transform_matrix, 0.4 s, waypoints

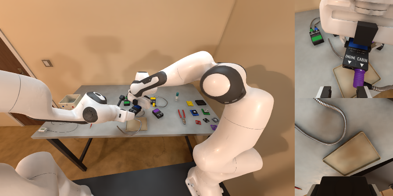R 510 -14 984, -18 18 -97, -69 -72 0, 60. L 428 82 1034, 66 -39 -64, -50 -87 1, 38. Camera -78 -12 1528, 79 -11 -61, -13 -99 0
right matrix: 0.701 -0.690 -0.181 0.510 -0.667 -0.724 0.175 -0.014 -0.252 -0.002 -0.968 0.984; gripper: 0.060
left matrix: 0.563 -0.497 0.660 0.428 -0.313 -0.867 -0.387 0.082 0.765 0.011 -0.644 1.034; gripper: 0.038

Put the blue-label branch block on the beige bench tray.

right matrix: 0.305 -0.949 -0.083 0.477 -0.916 -0.316 0.249 -0.028 -0.262 0.000 -0.965 0.972; gripper: 0.050
left matrix: 0.564 -0.496 0.661 0.461 -0.312 -0.868 -0.385 0.164 0.765 0.011 -0.644 1.045
